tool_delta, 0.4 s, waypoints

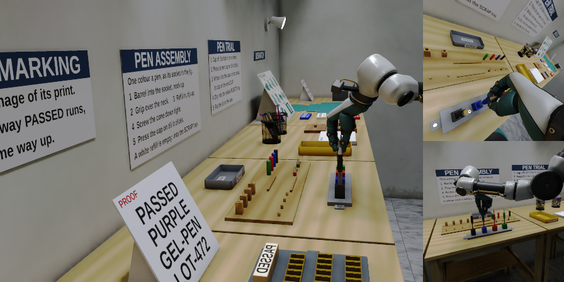R 329 264 1143, -1 100 -1, -42 0 91, 1, tips 14 39 124, 23 56 125, 6 53 124, -10 42 56, -22 42 51. Base. Camera 394, -1 20 98, 100 5 0

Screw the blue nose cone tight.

R500500500500499488499t502506498i499496498m500499499r500499500l500500500 B500500500
